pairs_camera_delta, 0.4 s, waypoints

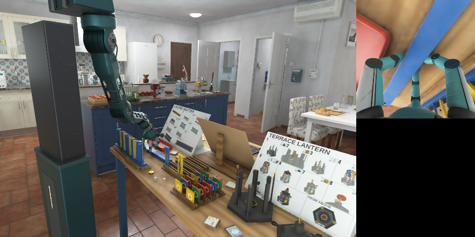R -187 215 1427, -2 97 24, -78 14 -61, 45, tips 0 -38 153, 25 14 151, -23 13 151. Base. Camera 589, 2 -97 -25

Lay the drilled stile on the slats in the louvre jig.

position x=+0 y=-20 z=-5 grip=-16 thumb thumb_x=+0 thumb_y=+14 thumb_z=-4 index index_x=-5 index_y=-5 index_z=-2 middle middle_x=+9 middle_y=-7 middle_z=-3 | base forward=+0 left=+0 turn_left=+0.0
